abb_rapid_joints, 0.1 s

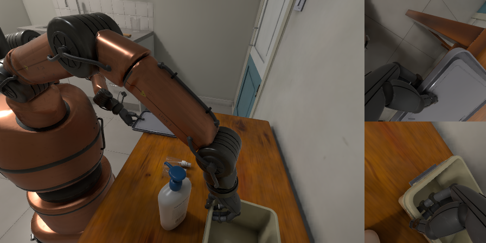R joints 51 44 -12 65 2 41 -15, 347 -662 97, -28 28 -92, 65 -65 -39, 9, tips 14 25 105, 19 47 105, 3 47 104, -10 44 101. L joints 46 106 43 127 0 -58 67, 389 -97 5, 70 -71 0, 0 0 100, 0, tips 13 -33 104, 17 -42 105, 3 -43 104, -11 -43 102. Torso joints 118. Camera 130 -797 537, 48 65 -59, 83 -55 6
T_ROB_R: MoveAbsJ [51.1,44.0,-12.0,64.5,2.0,41.4,-15.4], vmax, fine, tool0;
T_ROB_R: g_MoveTo 9.0;
T_ROB_R: Set_thumb [14.1,25.0,104.7];
T_ROB_R: Set_index [19.0,46.6,104.9];
T_ROB_R: Set_middle [3.2,46.5,104.3];
T_ROB_R: Set_ring [-10.0,43.9,101.3];
T_ROB_L: MoveAbsJ [46.2,105.7,43.0,127.3,0.3,-57.8,67.5], vmax, fine, tool0;
T_ROB_L: g_MoveTo 0.0;
T_ROB_L: Set_thumb [12.7,-32.8,104.3];
T_ROB_L: Set_index [17.3,-42.4,105.2];
T_ROB_L: Set_middle [2.9,-43.4,103.7];
T_ROB_L: Set_ring [-10.9,-43.0,102.5];
Set_torso [118.3];

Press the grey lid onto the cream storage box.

T_ROB_R: MoveAbsJ [51.2,44.9,-9.7,62.9,1.2,43.2,-20.4], vmax, fine, tool0;
T_ROB_R: g_MoveTo 0.0;
T_ROB_R: Set_thumb [16.1,54.4,91.5];
T_ROB_R: Set_index [16.4,30.1,96.7];
T_ROB_R: Set_middle [3.3,40.4,101.7];
T_ROB_R: Set_ring [-9.6,43.4,101.0];
T_ROB_L: MoveAbsJ [45.4,104.4,44.6,129.2,2.6,-59.3,67.3], vmax, fine, tool0;
T_ROB_L: Set_thumb [16.8,-60.6,90.3];
T_ROB_L: Set_index [16.0,-25.9,97.1];
T_ROB_L: Set_middle [3.5,-38.6,101.1];
T_ROB_L: Set_ring [-9.8,-39.1,100.8];
